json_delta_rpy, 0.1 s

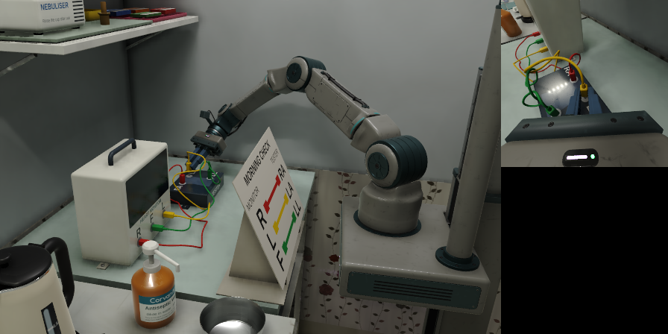R 652 -250 81, 41 73 -55, 87 -49 0, 13. Base. Camera 217 1084 645, 16 -91 -38, -98 -19 2

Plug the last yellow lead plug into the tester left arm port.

{"arm": {"position": {"x": 0.1, "y": 0.0, "z": -2.1}, "grip": 0.00}}
